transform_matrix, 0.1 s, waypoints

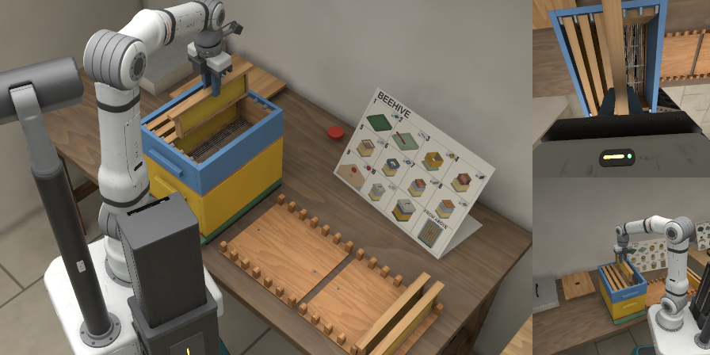R 303 -329 404, 0 0 -100, -96 -29 0, 21. Base. Camera -960 233 1552, 59 -34 -73, -49 -87 0
matrix: 0.294 -0.956 0.002 0.303 -0.956 -0.294 -0.001 -0.329 0.001 -0.002 -1.000 0.404; gripper: 0.021
base: 0.000 0.000 0.000

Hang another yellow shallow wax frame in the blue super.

matrix: 0.303 -0.953 -0.002 0.303 -0.953 -0.303 -0.005 -0.329 0.004 0.004 -1.000 0.373; gripper: 0.000
base: 0.001 0.000 0.000
